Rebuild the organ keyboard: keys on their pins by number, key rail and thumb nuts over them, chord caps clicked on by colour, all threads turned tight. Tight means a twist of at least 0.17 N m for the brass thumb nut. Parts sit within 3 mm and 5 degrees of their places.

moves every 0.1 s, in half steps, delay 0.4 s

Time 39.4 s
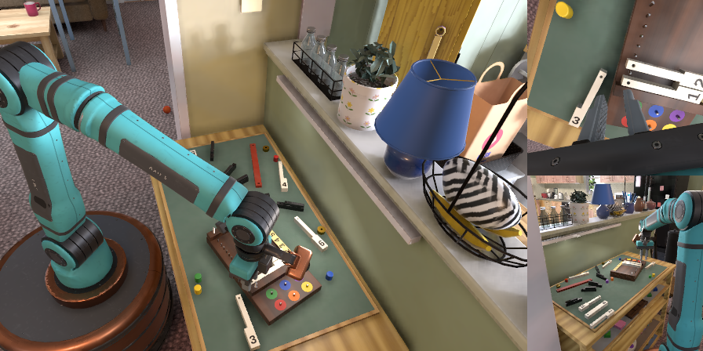C543 R502695362500600500551500586023

R491508476498550499500
R491510476498548499500
R491514476500546500500
R493522481500538500500
R494528487500530500500
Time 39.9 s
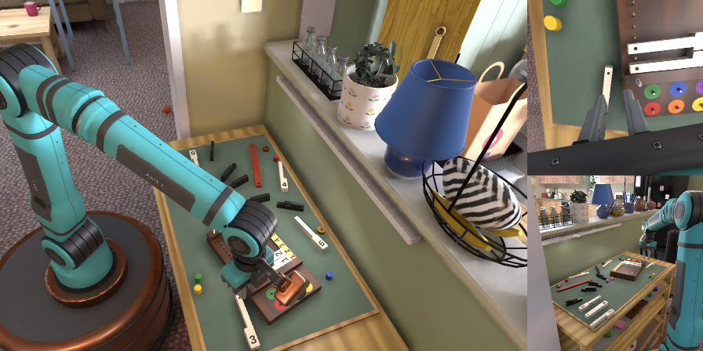C543 R501696356500600500578500562023

R497530493499518502500
R498526496
R497518501
hold
hold
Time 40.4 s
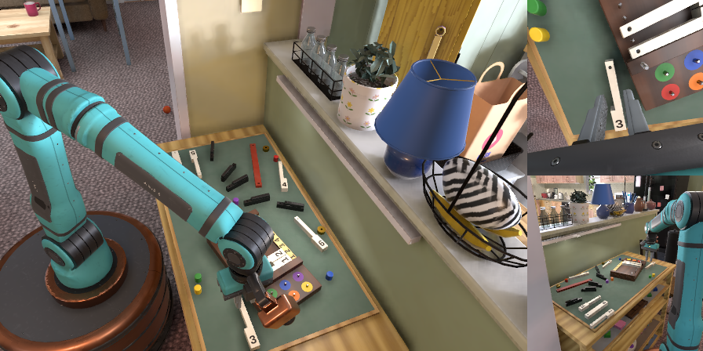C543 R500701352500600500592500539023

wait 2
R500510500
R500522500
R499534502
R499538502
R497534501
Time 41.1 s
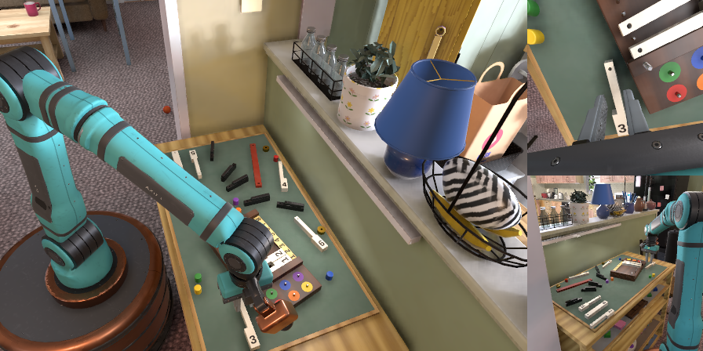C543 R499703352499600500592501538023

R497528501
R497518501
hold
hold
hold
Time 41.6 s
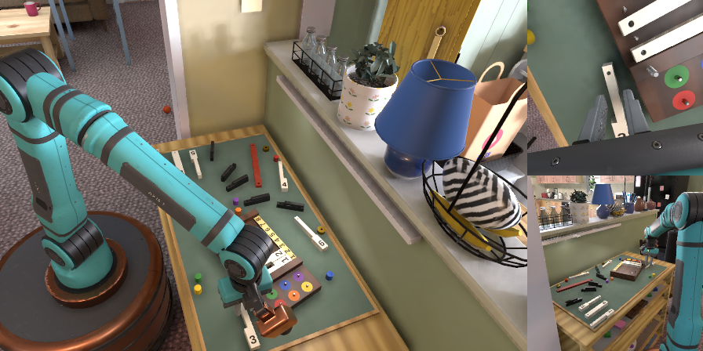C543 R499709352499600500592501538023

R500500500501500498495
hold
R499500502498500499495
hold
R499502502500500500495
